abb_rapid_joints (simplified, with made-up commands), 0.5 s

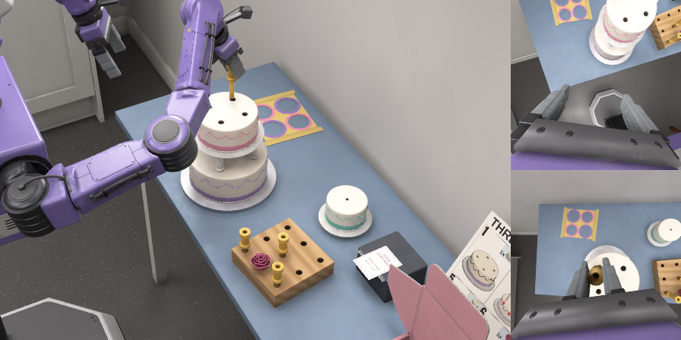R joints 103 11 100 69 46 108 10, 621 7 320, 41 9 -91, 22 -97 0, 26. L joints 138 61 80 132 83 100 15, 376 148 334, 32 -16 -93, -44 -90 1, 94. Torso joints 665. Base. Camera -41 -1410 1474, 33 65 -69, 89 -45 1
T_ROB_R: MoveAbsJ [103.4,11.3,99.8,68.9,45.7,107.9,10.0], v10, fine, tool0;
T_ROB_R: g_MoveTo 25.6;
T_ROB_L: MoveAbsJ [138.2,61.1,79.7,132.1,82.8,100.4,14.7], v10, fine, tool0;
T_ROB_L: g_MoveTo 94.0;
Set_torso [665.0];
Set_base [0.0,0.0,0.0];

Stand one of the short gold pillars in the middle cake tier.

T_ROB_R: MoveAbsJ [97.4,13.6,98.6,74.1,43.6,103.1,15.2], v100, fine, tool0;
T_ROB_R: g_MoveTo 0.0;
T_ROB_L: MoveAbsJ [138.2,61.1,79.7,131.9,82.7,100.4,14.6], v10, fine, tool0;
